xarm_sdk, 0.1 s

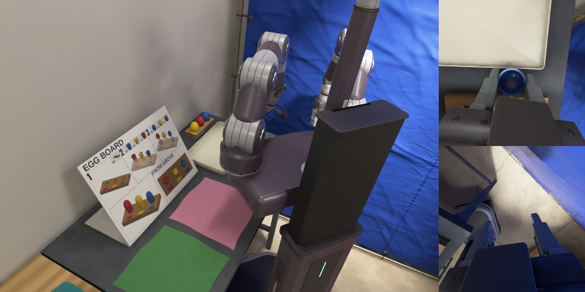R 408 -433 70, -1 0 -100, 1 -100 0, 62. L 419 -65 118, 30 18 -94, 52 -85 0, 43. Base. Camera -586 575 864, 73 -35 -59, -40 -92 5
right.set_servo_cartesian([408.2, -433.2, 69.9, -179.7, 0.4, 0.5])
right.set_gripper_position(564)
left.set_servo_cartesian([419.1, -64.5, 117.7, 179.9, -20.4, 31.4])
left.set_gripper_position(388)
base.move(0.0, 0.0, 0.0)

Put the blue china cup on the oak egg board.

right.set_servo_cartesian([408.2, -433.2, 69.8, -179.7, 0.4, 0.5])
left.set_servo_cartesian([398.8, -116.6, 115.8, 179.4, -19.9, 29.0])
left.set_gripper_position(298)
base.move(-0.1, 0.0, 0.0)
